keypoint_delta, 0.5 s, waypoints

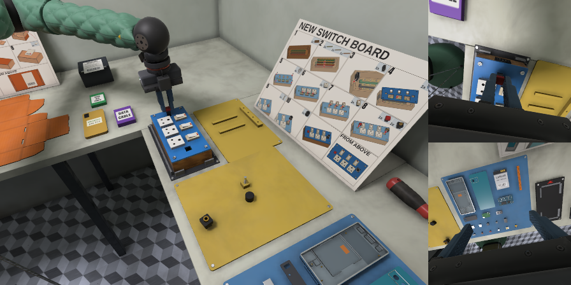R 250 256 39, 0 100 0, 42 0 -91, 110. L -168 411 628, 0 100 0, 91 0 42, 15. Base. Camera 489, -4 67 74, 100 6 0

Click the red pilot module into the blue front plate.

R500500500 L502500498485501494513501507
